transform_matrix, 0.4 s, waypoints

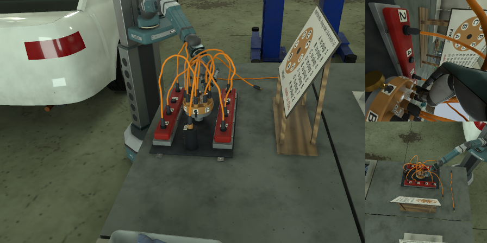R 868 -296 1004, 39 -72 -58, 87 49 -2, 3, tips 16 33 124, 16 57 125, 7 45 63. Base. Camera 1786 -1186 1660, -65 52 -55, 66 75 -7
matrix: -0.295 0.872 0.390 0.868 0.497 0.489 -0.717 -0.296 -0.816 -0.017 -0.578 1.004; gripper: 0.003; thumb: 0.016 0.033 0.124; index: 0.016 0.057 0.125; middle: 0.007 0.045 0.063
base: 0.000 0.000 0.000

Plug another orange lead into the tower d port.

matrix: -0.272 0.881 0.388 0.869 0.524 0.474 -0.708 -0.293 -0.807 0.010 -0.590 1.004; gripper: 0.000; thumb: 0.019 0.063 0.110; index: 0.022 0.029 0.110
